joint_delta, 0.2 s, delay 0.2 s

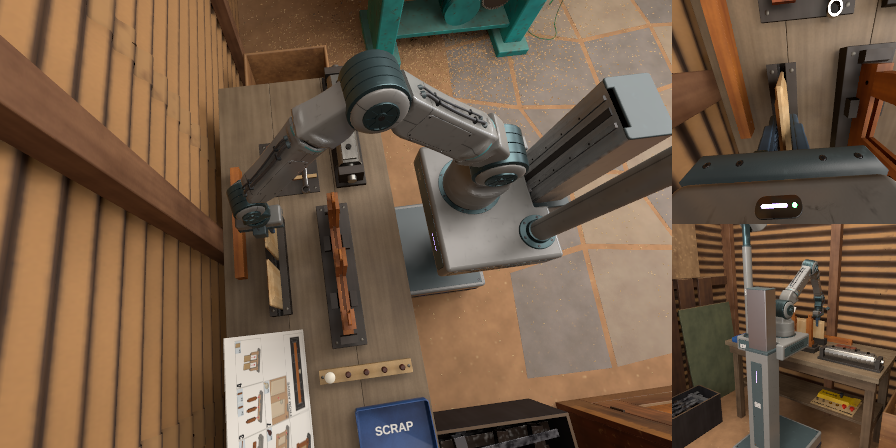R joints 5 45 12 94 -13 42 103, 611 34 160, 0 0 -100, -100 0 0, 15. Torso joints 608. Base. Camera 457 318 1072, -4 -29 -96, -99 13 0

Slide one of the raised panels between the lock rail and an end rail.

R519435527495506572497485 B500500500
